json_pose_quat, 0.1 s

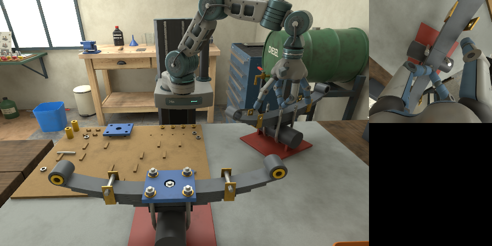R 478 393 168, 0 0 -100, -99 -16 0, 0, tips 0 -10 154, 98 0 155, 0 9 154, -98 0 155. Base. Camera 1216 35 487, -89 1 -46, 2 100 -2
{"arm": {"position": [0.478, 0.393, 0.168], "rotation": [0.001, -0.760, 0.649, 0.001], "gripper": 0.000, "thumb": [0.000, -0.010, 0.154], "index": [0.098, 0.000, 0.155], "middle": [0.000, 0.009, 0.154], "ring": [-0.098, 0.000, 0.155]}, "base": [0.000, 0.000, 0.000]}

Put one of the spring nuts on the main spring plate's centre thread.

{"arm": {"position": [0.478, 0.393, 0.160], "rotation": [0.002, -0.760, 0.650, 0.001], "thumb": [0.000, 0.015, 0.135], "middle": [0.000, -0.028, 0.119]}}
